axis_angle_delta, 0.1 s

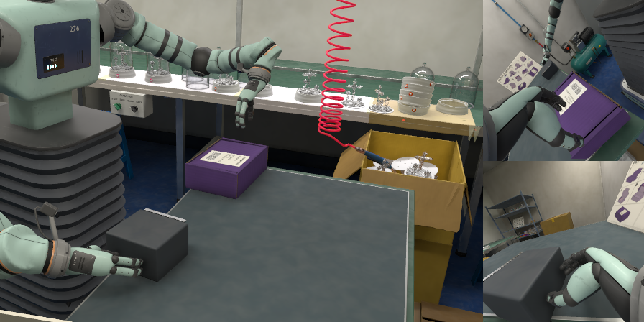R 549 -336 868, 2 88 -47, 100 -2 0, 43, tips 11 12 105, 17 68 106, 3 67 105. L 494 249 969, 0 -2 -100, -8 100 -2, 58, tips 13 -4 105, 18 -74 105, 3 -74 105. Base. Camera 1097 -948 1416, -42 82 -39, 88 47 4

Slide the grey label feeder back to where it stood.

right position: 0.0 1.4 -0.2; rotation: 0.44 -0.32 0.84 0.3; gripper: 4.4; thumb: 0.3 -0.1 0.0; index: 0.2 0.0 0.0; middle: 0.0 0.0 0.0
left position: 0.0 0.1 0.0; rotation: -0.99 0.10 0.06 0.2; gripper: 5.8; thumb: 0.0 0.0 0.0; index: 0.0 0.0 0.0; middle: 0.0 0.0 0.0
base: 0.0 0.0 0.0
